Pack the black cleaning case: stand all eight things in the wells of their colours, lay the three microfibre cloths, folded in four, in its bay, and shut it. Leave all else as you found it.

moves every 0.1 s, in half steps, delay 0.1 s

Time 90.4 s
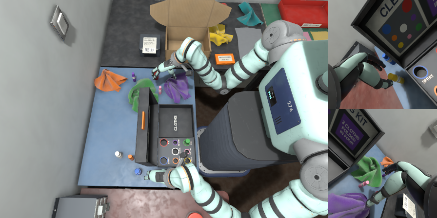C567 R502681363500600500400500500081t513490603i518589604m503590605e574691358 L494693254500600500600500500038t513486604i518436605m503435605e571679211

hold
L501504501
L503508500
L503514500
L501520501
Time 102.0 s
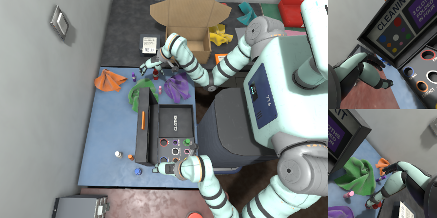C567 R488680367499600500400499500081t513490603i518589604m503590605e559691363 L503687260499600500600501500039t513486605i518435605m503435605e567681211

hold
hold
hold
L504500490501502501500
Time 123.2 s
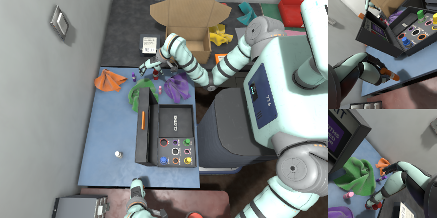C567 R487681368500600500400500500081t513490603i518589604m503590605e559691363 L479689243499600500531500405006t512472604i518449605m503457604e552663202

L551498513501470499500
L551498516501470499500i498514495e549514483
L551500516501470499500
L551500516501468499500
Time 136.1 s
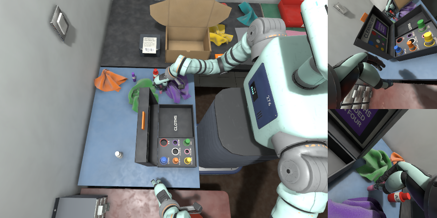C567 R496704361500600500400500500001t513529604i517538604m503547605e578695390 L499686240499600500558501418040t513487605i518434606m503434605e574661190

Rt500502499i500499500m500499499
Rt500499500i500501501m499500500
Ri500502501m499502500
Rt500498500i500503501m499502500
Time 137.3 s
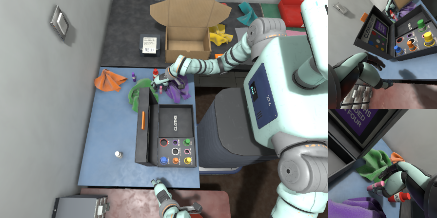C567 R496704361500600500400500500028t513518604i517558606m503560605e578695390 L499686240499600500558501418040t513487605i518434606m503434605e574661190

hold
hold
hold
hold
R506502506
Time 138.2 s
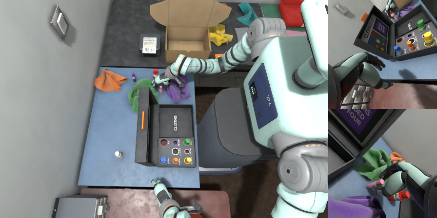C567 R497704362500600500400500500028t513519604i517559605m504560605e579695391 L499686240499600500558501418040t513487605i518434606m503434605e574661190

hold
Rt500505500i500495500m500494500
Rt500511500i500490500m500489500
Rt500504500i500498500m500498500
Rt499500500i500499500m500498499
Rt500502500i500496500m500497500
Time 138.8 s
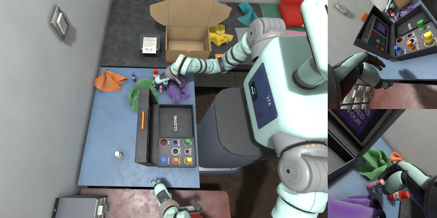C567 R497704362500600500400500500014t513526604i517553605m504553606e579695391 L499686240499600500558501418040t513487605i518434606m503434605e574661190

Ri500495500m500495500
Rt500504500
Rt500501500m500499500
Rt500507498i500495498m500498499
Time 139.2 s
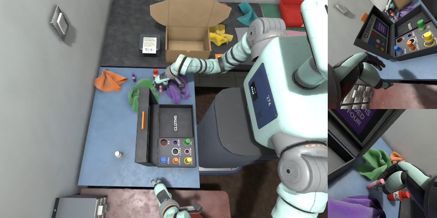C567 R497704362500600500400500500011t513527604i518550605m504550605e579695391 L499686240499600500558501418040t513487605i518434606m503434605e574661190

Rt501511496i500492497m500496498
Rt501506498i500495498m500498499
Rt501505499
Rt501506499i499494498m500499500
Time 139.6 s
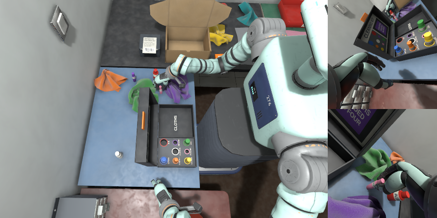C567 R497704362500600500400500500007t512529604i518549605m504547604e579695391 L499686240499600500558501418040t513487605i518434606m503434605e574661190

Rt502507498
Rt502508498i499493498
Rt502509497i500492498m500498499e491490527
Rt502509497i500491497e476472571
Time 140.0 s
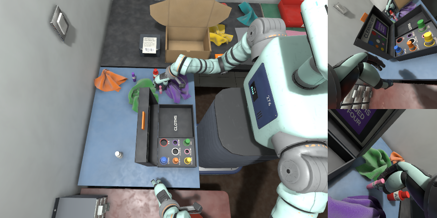C567 R497704362500600500400500500007t513529604i517549605m504547604e579695391 L499686240499600500558501418040t513487605i518434606m503434605e574661190

R501502501t502510497e464454596
Rt502511496i499490496m500498499e457442597
R501500501t502512496m500498499e453430590
Re450422582
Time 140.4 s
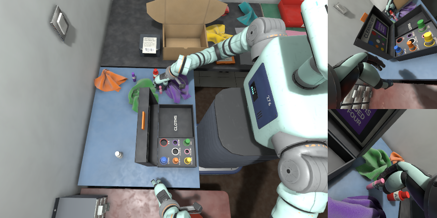C567 R497704362500600501400500500006t513529604i518549605m503546604e572686409 L499686240499600500558501418040t513487605i518434606m503434605e574661190

Re448416572
Re446412559
Re447410546
Rt503510497m500499500e450412535
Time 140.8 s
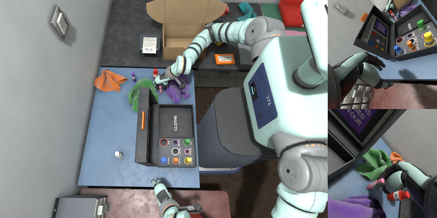C567 R497704362500600501400500500005t512530604i518549605m503546604e561669425 L499686240499600500558501418040t513487605i518434606m503434605e574661190

R503496503i499491497e464434521
R501490501e482466510
R503476500t502510497i499492497
R503462500t502508498
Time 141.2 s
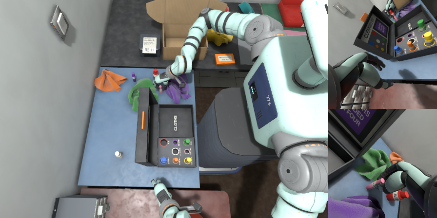C567 R497703362500600500400500500006t513530604i518549605m503546604e554656430 L499686240499600500558501418040t513487605i518434606m503434605e574661190

R504454496t502507498i499493498
R507448487t502506498m501500500
R519452468t502506498i500494498m500501500
R529462447t501504499i500495498
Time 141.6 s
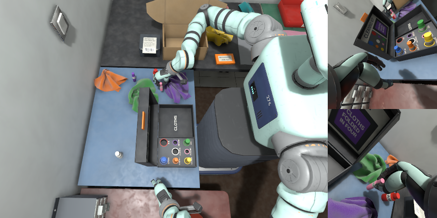C567 R498694361500600500400500500006t513529604i517549605m503546604e551651430 L499686240499600500558501418040t513487605i518434606m503434605e574661190

R535468434
R537468430t501506499i499494498
R537472427t502509498i499492498m500499500
R535480426t502510497i499492497m500498499e431482431
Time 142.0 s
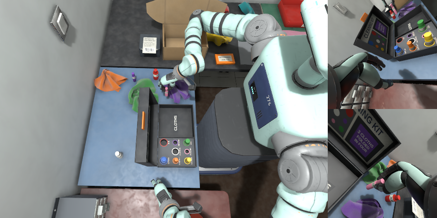C567 R505684347500600500400500500007t513528604i518549605m503547604e540653421 L499686240499600500558501418040t513487605i518434606m503434605e574661190

R531486424t501508498i500493498m500499500
R529492423t501505498i500494498
R529496420t501503499i500496499m500501501
R528496419t501502499e446456406
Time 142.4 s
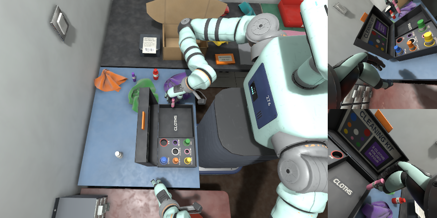C567 R511681332500600500400500500006t513529604i517549606m503546604e526650403 L499686240499600500558501418040t513487605i518434606m503434605e574661190

R528496419t501502500i500497499e447426405
R528496422t501501500m500501500e457422403
R528496422e472432402
R528496422t500502499i500498499
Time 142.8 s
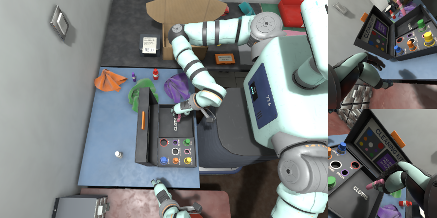C567 R517680314500600501400500500008t513528605i518549606m503547605e515636381 L499686240499600500558501418040t513487605i518434606m503434605e574661190

R528496422
R529498420e504464407
R527502423t500506499i500496499m500499500
R522508427t501510497i499493498m500498499
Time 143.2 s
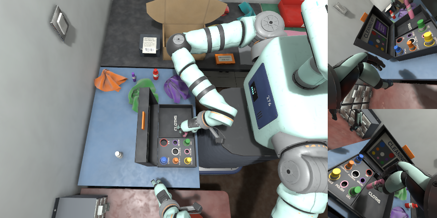C567 R524679293500600501400500500009t513527604i518549605m503548605e514627359 L499686240499600500558501418040t513487605i518434606m503434605e574661190

R516518446t502515495i499490496m501496498
R509530470t502513496
R505538489t502510497i500491497m500498499
R503542500t502508498i500493498e506540500
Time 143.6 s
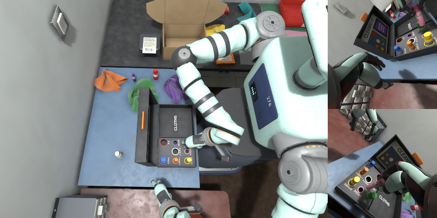C567 R527682281500600501400500500006t513529604i517549605m504547604e518628346 L499686240499600500558501418040t513487605i518434606m503434605e574661190

R503540503t501506498i500495498m500499500e504538504
R503534503t501504499i499495498e506530503
R501526501t501503499m500501500
R501516501i499495499
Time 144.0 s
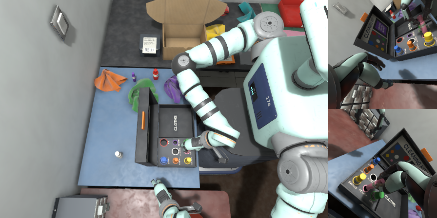C567 R528691280500600500400500500006t513529604i518549605m504547604e519636346 L499686240499600500558501418040t513487605i518434606m503434605e574661190

R503508503
Rt502506499
Rt502507498i500494498m500499500
hold
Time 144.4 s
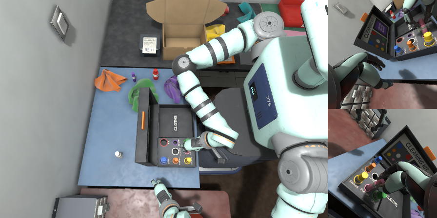C567 R528694280500600500400500500008t513528604i517549606m503547604e519638347 L499686240499600500558501418040t513487605i518434606m503434605e574661190

Rt501505499i500495498
Rt501504499
Rt501503499i500496498
R503504503499500504500i500496499
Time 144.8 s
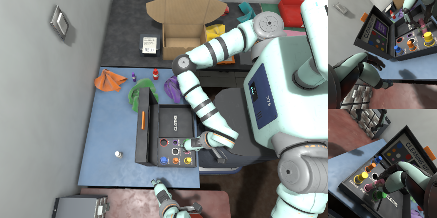C567 R528694280500600500400500500007t513528604i518549605m503547604e519638347 L499686240499600500558501418040t513487605i518434606m503434605e574661190

R506506503497500511500t501504499
R506504503497500511500t501506499
R503502503499500504500t501507498i499494498
Rt501506498i499495498
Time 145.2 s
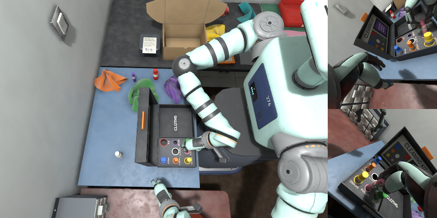C567 R528694280494600499400494500007t513528604i518549606m503547604e520638345 L499686240499600500558501418040t513487605i518434606m503434605e574661190

Rt501504499
hold
Rt501505499
Rt501506498
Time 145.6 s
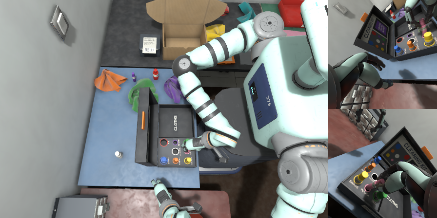C567 R528694281495600499400495500007t513528604i518549605m503547604e520638346 L499686240499600500558501418040t513487605i518434606m503434605e574661190

Rt501506499
R503502503
hold
R502502504t501505499
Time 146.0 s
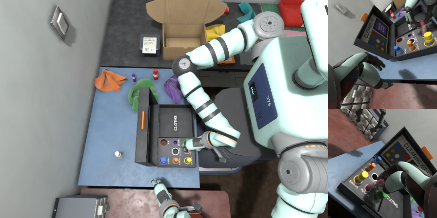C567 R528694281495600499400495500007t513528605i518549605m503547604e520638346 L499686240499600500558501418040t513487605i518434606m503434605e574661190

R502506504t501504499i500496499
R503512503t501503499i500497499
R504516501
R503518503t500502499i500498499m500500501
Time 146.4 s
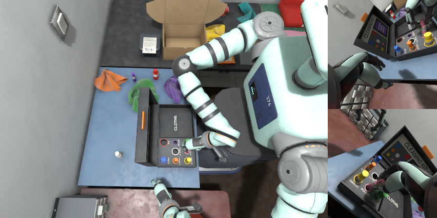C567 R528695281495600499400495500007t513528605i518548605m503547604e520638346 L499686240499600500558501418040t513487605i518434606m503434605e574661190

R500520503i500499500
R500520503t499505499m500498500
R501518501t499506498m501497498
R501516501t499505499
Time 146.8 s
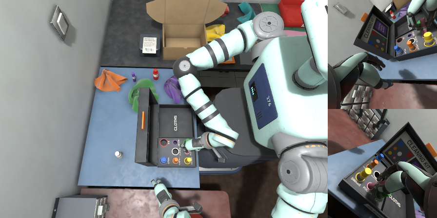C567 R528699281495600499400495500009t514527605i518548605m503549606e520641346 L499686240499600500558501418040t513487605i518434606m503434605e574661190

R501514501t499504499
R501512501m500496498
R503510503t499505499m500495498
R503506503
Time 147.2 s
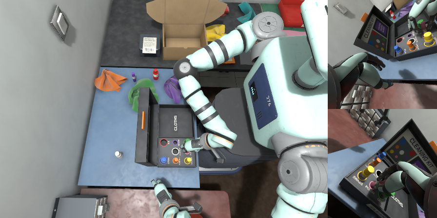C567 R528702281495600499400495500009t514527605i518548605m504549606e521643346 L499686240499600500558501418040t513487605i518434606m503434605e574661190

hold
R501504501m500496499
hold
Rt499504499m500497499
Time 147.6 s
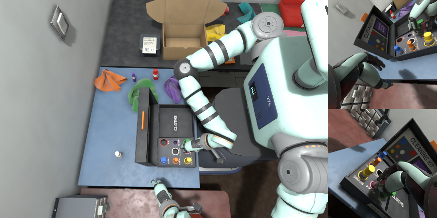C567 R528703281495600499400495500009t514527605i518548605m504549606e521643346 L499686240499600500558501418040t513487605i518434606m503434605e574661190

Rt499503499
Rt499501500m500499500
Rt500499500i500501500m500501500
hold
